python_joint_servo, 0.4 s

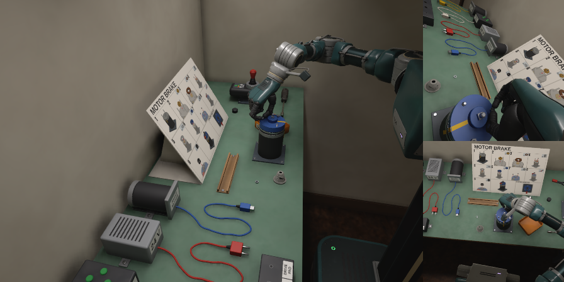R joints 82 48 -72 117 75 -69 27, 500 -43 141, -1 0 -100, 73 68 -1, 0, tips 17 36 106, 19 57 108, 6 44 67, -10 41 60, -22 40 54. Torso joints 615. Base. Camera 422 813 682, 24 -77 -59, -96 -26 -4
arm.servo_j([1.429, 0.842, -1.263, 2.049, 1.308, -1.211, 0.463])
arm.gripper.move(0.000)
arm.move_thumb(0.017, 0.036, 0.106)
arm.move_index(0.019, 0.057, 0.108)
arm.move_middle(0.006, 0.044, 0.067)
arm.move_ring(-0.010, 0.041, 0.060)
arm.move_little(-0.022, 0.040, 0.054)
torso.move(0.615)
base.move(0.000, 0.000, 0.000)

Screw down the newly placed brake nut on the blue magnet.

arm.servo_j([1.393, 0.814, -1.215, 1.883, 1.650, -1.195, -0.201])
arm.gripper.move(0.003)
arm.move_thumb(0.017, 0.033, 0.106)
arm.move_index(0.019, 0.059, 0.108)
arm.move_middle(0.006, 0.043, 0.068)
arm.move_ring(-0.010, 0.040, 0.060)
arm.move_little(-0.021, 0.040, 0.055)
